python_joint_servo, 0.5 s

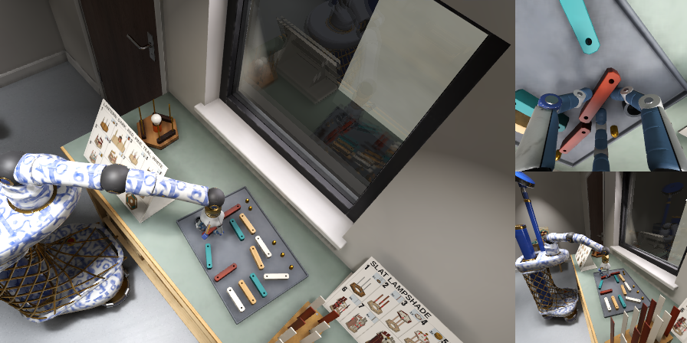R joints 53 76 18 39 -19 67 -133, 501 -471 28, 1 0 -100, -3 100 0, 32, tips 0 -24 146, 21 12 146, -21 12 146. Torso joints 586. Base. Camera 55 -900 1423, 47 30 -83, 71 -69 15
arm.servo_j([0.924, 1.324, 0.315, 0.685, -0.325, 1.164, -2.313])
arm.gripper.move(0.032)
arm.move_thumb(0.000, -0.024, 0.146)
arm.move_index(0.021, 0.012, 0.146)
arm.move_middle(-0.021, 0.012, 0.146)
torso.move(0.586)
base.move(0.000, 0.000, 0.000)

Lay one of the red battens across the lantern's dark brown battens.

arm.servo_j([0.924, 1.328, 0.314, 0.686, -0.326, 1.155, -2.312])
arm.gripper.move(0.008)
arm.move_thumb(0.000, -0.016, 0.144)
arm.move_index(0.014, 0.007, 0.144)
arm.move_middle(-0.013, 0.008, 0.144)
